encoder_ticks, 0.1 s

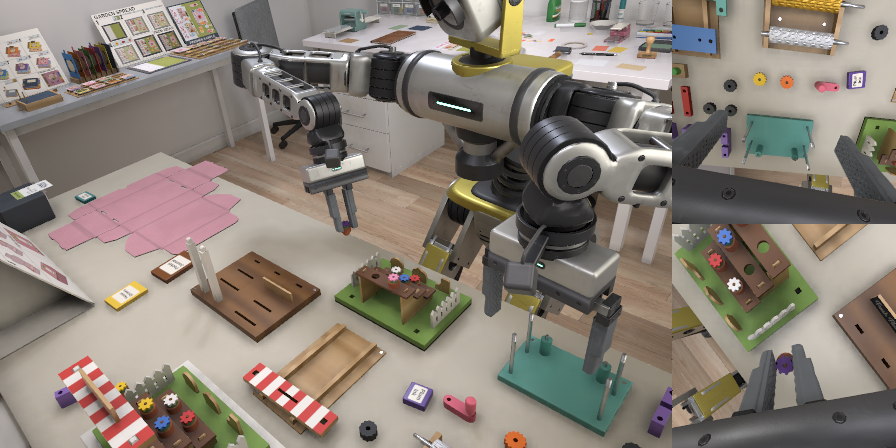R joints 102 52 -100 139 -91 65 16, 305 -92 115, 11 32 -94, 95 -31 0, 18. L joints 110 73 -92 110 -79 104 -142, 380 344 198, 0 0 -100, 0 -100 0, 110. Torso joints 296. Base. Camera 770 544 617, -48 -69 -54, -77 63 -12
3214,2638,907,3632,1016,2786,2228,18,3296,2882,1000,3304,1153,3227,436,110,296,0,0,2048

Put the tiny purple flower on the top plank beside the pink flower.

3228,2521,912,3615,939,2812,2542,0,3295,2882,1000,3304,1153,3227,436,110,296,0,0,2048
